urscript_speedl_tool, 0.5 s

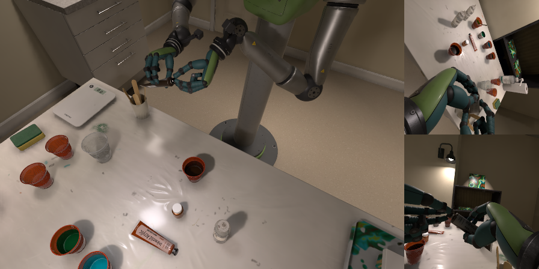R -134 470 555, -3 56 -83, -62 -66 -43, 29, tips 16 23 124, 24 67 125, 6 68 125, -10 43 56, -22 42 51. L -71 435 527, -98 20 -9, -19 -63 75, 5, tips 15 -36 124, 23 -53 124, 6 -59 125, -10 -43 56, -22 -42 51. Camera 699, 0 81 59, 100 0 0

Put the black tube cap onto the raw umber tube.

speedl(in_tool([0.000, 0.000, 0.000, 0.00, 0.00, 0.00]), a=5) # right
rq_move(216) # right
set_thumb([-0.004, 0.000, 0.000]) # right
set_index([0.000, 0.000, 0.000]) # right
set_middle([0.000, 0.000, 0.000]) # right
set_ring([0.000, 0.000, 0.000]) # right
set_little([0.000, 0.000, 0.000]) # right
speedl(in_tool([0.000, 0.001, 0.001, 0.01, -0.21, 0.04]), a=5) # left
rq_move(255) # left
set_thumb([0.002, -0.003, 0.000]) # left
set_index([0.000, 0.003, 0.000]) # left
set_middle([0.000, 0.002, 0.000]) # left
set_ring([0.000, 0.001, 0.003]) # left
set_little([-0.001, 0.000, 0.002]) # left
